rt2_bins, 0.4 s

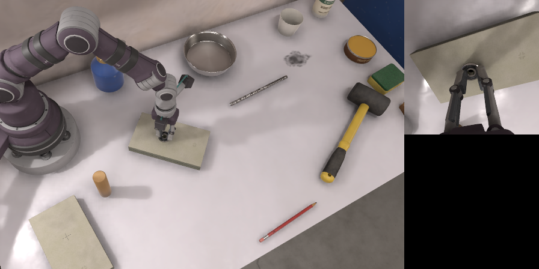R 272 99 45, 1 0 -100, 100 0 1, 16. Camera 388 -276 790, -4 47 -88, 95 28 11

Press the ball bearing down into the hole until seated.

0 129 129 142 129 127 128 213
